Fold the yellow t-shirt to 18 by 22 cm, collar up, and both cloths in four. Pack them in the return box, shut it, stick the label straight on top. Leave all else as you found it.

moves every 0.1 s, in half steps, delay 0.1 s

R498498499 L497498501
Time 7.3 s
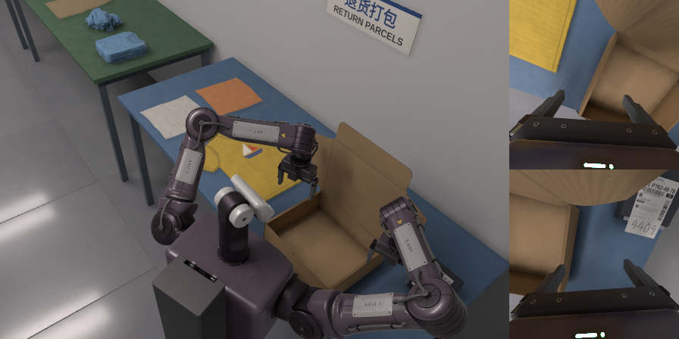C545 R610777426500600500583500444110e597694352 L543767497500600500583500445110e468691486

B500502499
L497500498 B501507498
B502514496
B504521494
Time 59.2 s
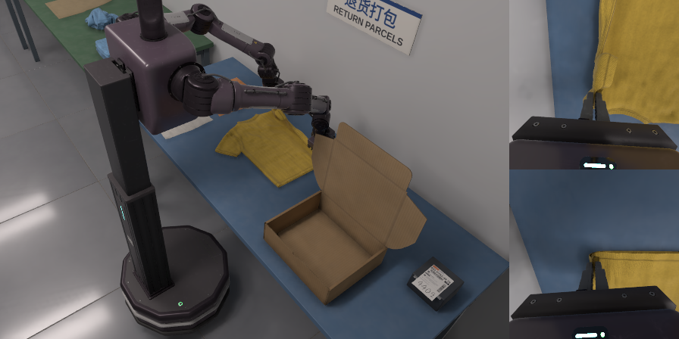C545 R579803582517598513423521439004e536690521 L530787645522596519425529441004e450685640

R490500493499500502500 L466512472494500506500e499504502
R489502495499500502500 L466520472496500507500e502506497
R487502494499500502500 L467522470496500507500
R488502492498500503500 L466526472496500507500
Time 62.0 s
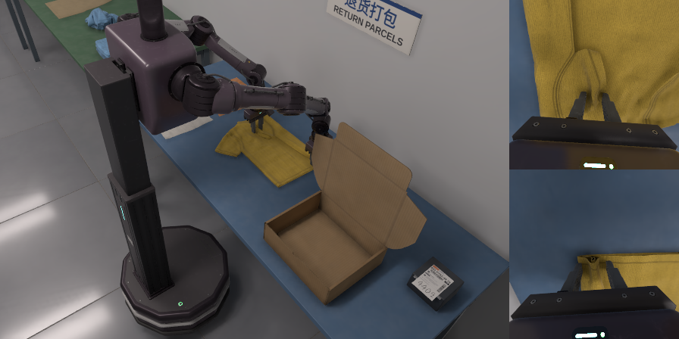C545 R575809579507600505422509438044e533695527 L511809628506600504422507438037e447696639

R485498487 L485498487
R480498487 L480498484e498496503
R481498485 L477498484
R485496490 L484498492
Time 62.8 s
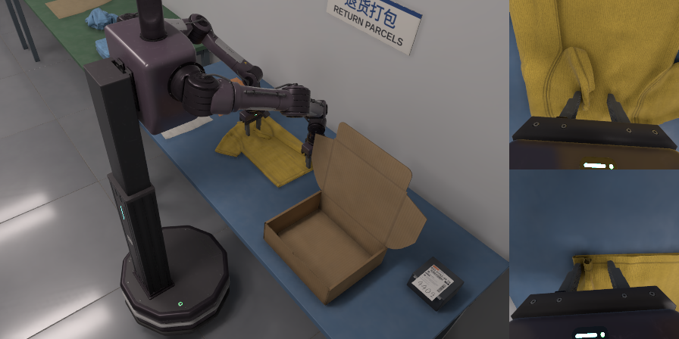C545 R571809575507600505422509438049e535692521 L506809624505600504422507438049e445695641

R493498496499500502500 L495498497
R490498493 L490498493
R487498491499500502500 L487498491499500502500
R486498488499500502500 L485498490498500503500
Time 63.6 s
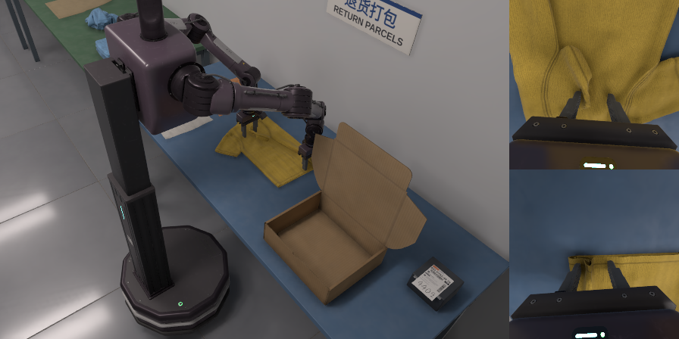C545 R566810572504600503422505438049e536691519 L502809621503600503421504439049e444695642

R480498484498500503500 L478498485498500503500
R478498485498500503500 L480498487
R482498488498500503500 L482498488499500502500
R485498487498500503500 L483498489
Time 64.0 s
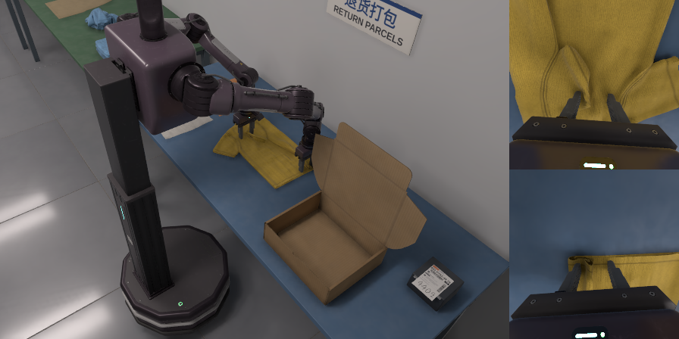C545 R562810569501600501422502438049e537691516 L498809618501600501421502438049e443696643

R487498491 L487500491499500502500
R490498493499500502500 L490500493
L493498496499500502500
hold
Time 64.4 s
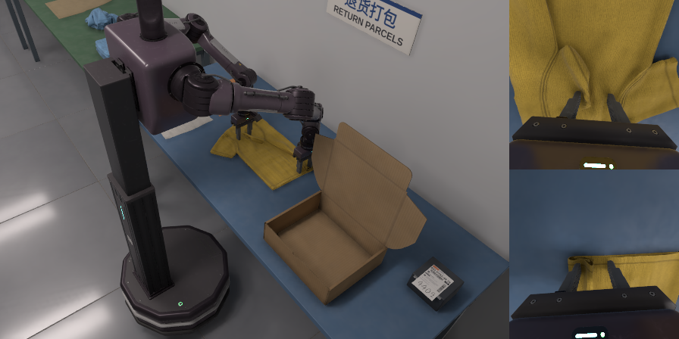C545 R560810567500600500421500438049e538690515 L496809616500600500421500438049e442696644

hold
hold
R496488499500500500490 L498490499498500499491
R496476499 L498478499
R498462499 L497466501
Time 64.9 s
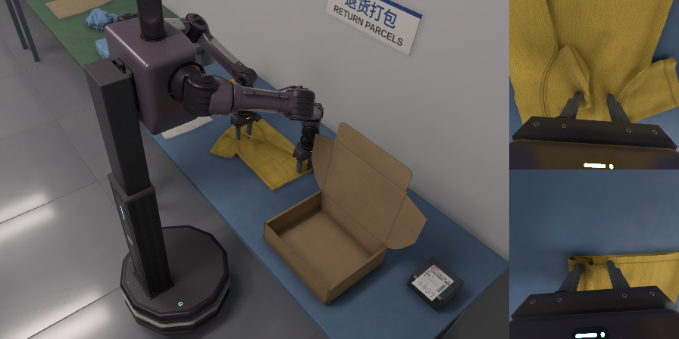C545 R560809567499600500422500438049e538690514 L496809616500600500421500438049e442696644

R497454498498500499500 L497456501e502472508
R496448499 L496448499
R491446499 L496446499501498498500
R485446497 L491448499
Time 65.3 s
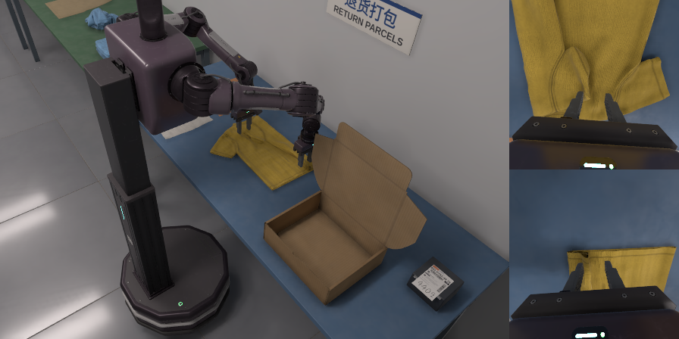C545 R560799567500600500422500438039e540684511 L496799616500600499421500438040e440690647

R480448494 L488450497500500500500
R472450491 L483450496
R466450489 L481452497
R458452486 L476454496
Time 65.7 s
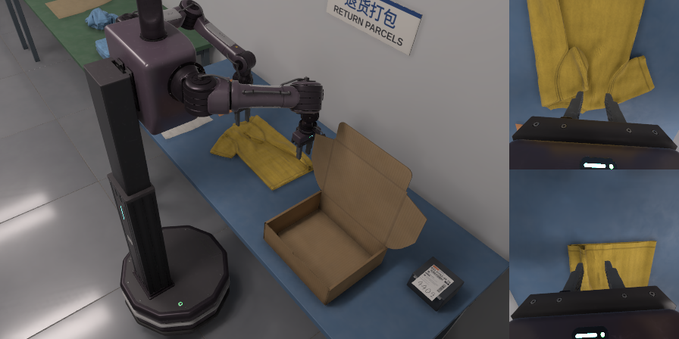C545 R556788566500600500422500438039e541677505 L493788615501600500422500438040e437684650

R451454484 L473456494
R445458482 L468458493
R442460482 L467460492e483478510
R443466481 L468466493e484480509
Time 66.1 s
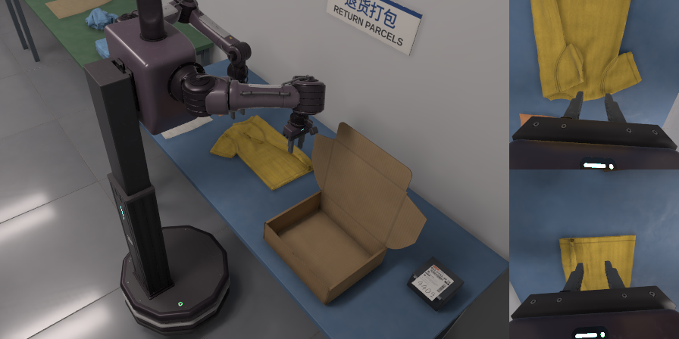C545 R546778563500600500422500438039e541672498 L488778614501600500422500438040e432680654

R447474481 L471474493e484484509
R458482486 L476480493
R470486491 L482486495
R483492496 L491492499
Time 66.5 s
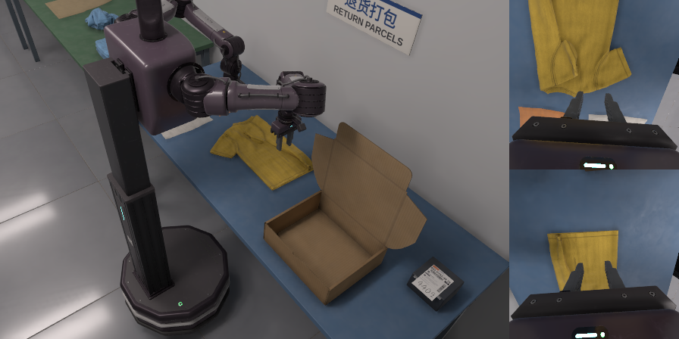C545 R535772559500600500422500438039e541670493 L482772613501600500422500438040e428676656

hold
hold
hold
hold
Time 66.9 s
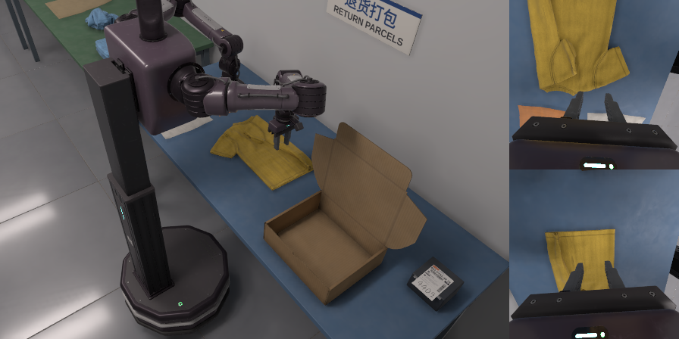C545 R533771558500600500422500438039e541669493 L481771613501600500422500438040e428675656

hold
L497500498
hold
L498500499
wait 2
R496504495500500500491 L493504493500500500491
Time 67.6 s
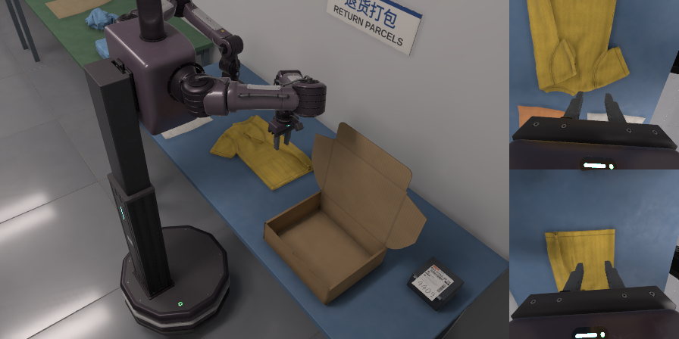C545 R533771558500600500422500438039e541669493 L481772612501600500422500438040e428676656

R493510488 L487510484
R492518483 L481518475
R491524477 L478524468
R491532474e500510493 L474532463
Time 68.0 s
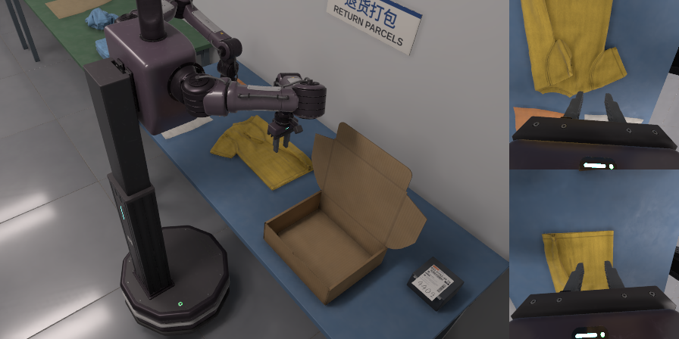C545 R533774556500600499422499438031e541671492 L479774609500600500422500438035e428677656

R490538472501500498500 L471538464
R491540474 L471542464
R490544476 L475542466
R492544480 L479542471
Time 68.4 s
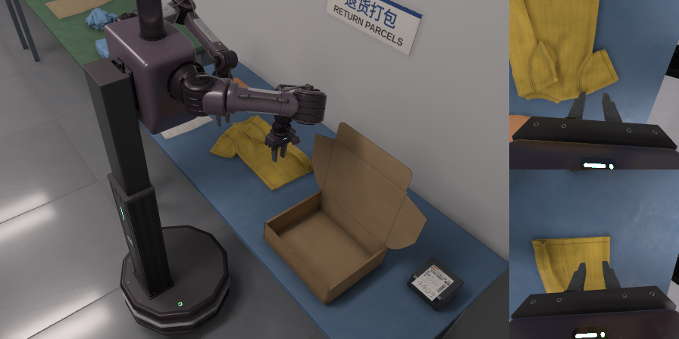C545 R531782550500600500422500438030e541674488 L473783601500600500422500438031e431683654

R492544480 L481544475500500500500
R492546483 L482546480
R495548487 L483548482
R493548488 L487550484
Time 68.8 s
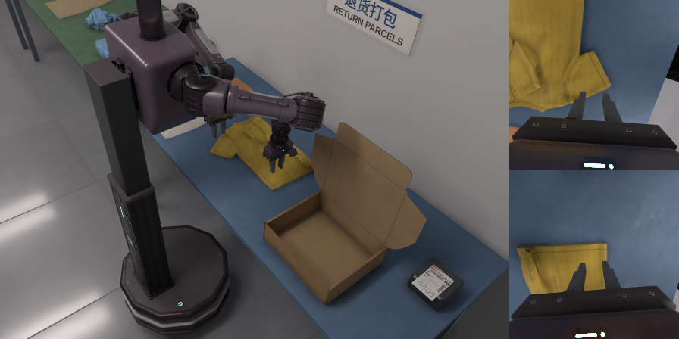C545 R530793546500600500421500438030e540679488 L469793596500600500422500438031e433690651

R492550490e496538502 L489550488e513526485
R493548493e496538502 L491546492e509524487
R497542493 L494542494e505524489
R498530496 L495532497500500500500
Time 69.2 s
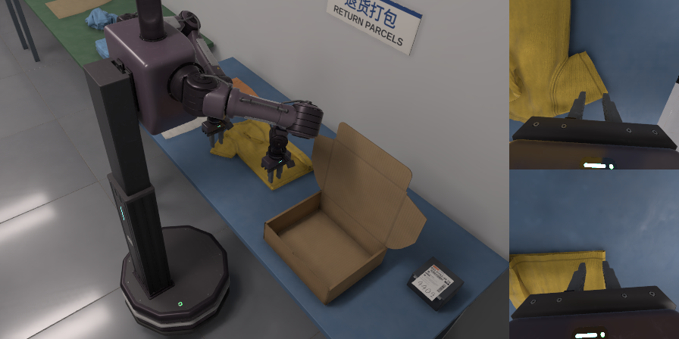C545 R528804544500600500422500438030e540686488 L467804593500600500422500438031e435697648

R497520498 L494522498
R497510501 L498510499
L498502499
hold
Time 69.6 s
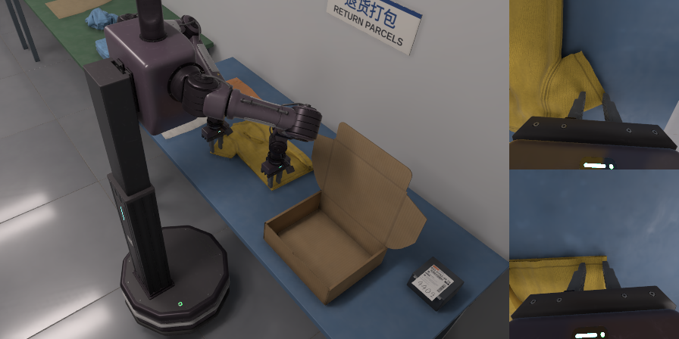C545 R529810544500600500422500438030e539689490 L467809592500600500422500438031e435700647

hold
L497500501
L497502501
R498502499 L497504501
L497504501
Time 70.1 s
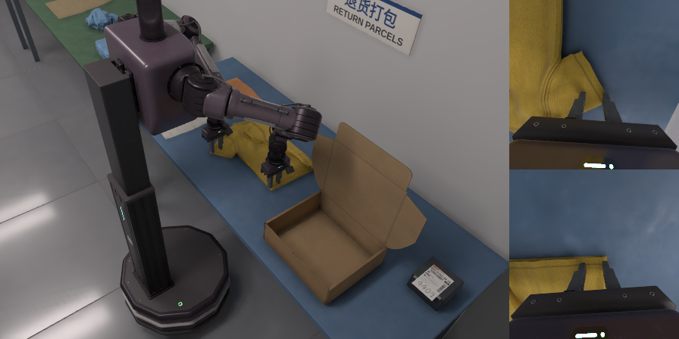C545 R528810544500600500422500438030e539689490 L467810592500600500422500438031e435700647

L498504499
R497500501 L498504499
L497504501
R497500501 L497504501
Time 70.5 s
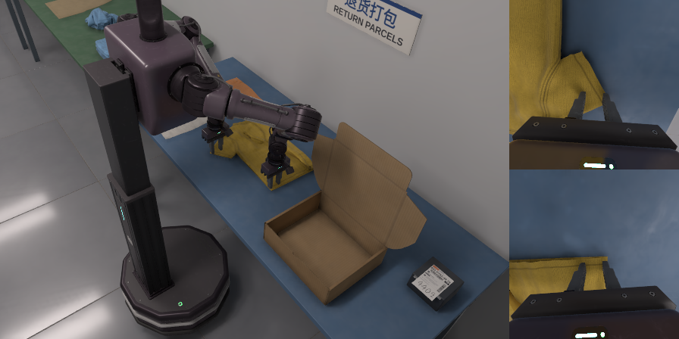C545 R528810543500600500422500438030e539689490 L467811592500600500422500438031e435701647

R498502499 L497504501
hold
L497506501
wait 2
R499500502500502500490 L497504501500500500490
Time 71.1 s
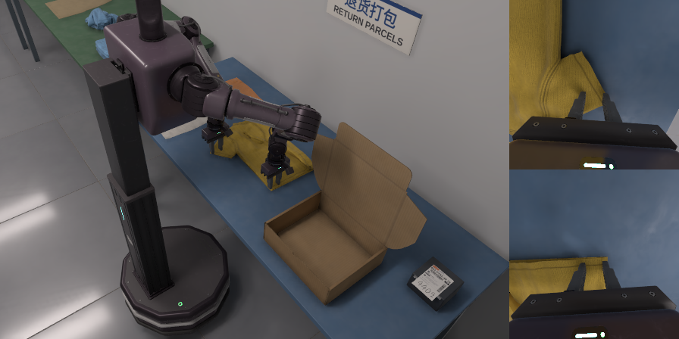C545 R528811543500600500422500438030e539690490 L467811592500600500421500438031e435701647

R497502501500500500490 L497504501500500500490
R497502501500500500490 L497504501500500500490
hold
L497504501500500500490
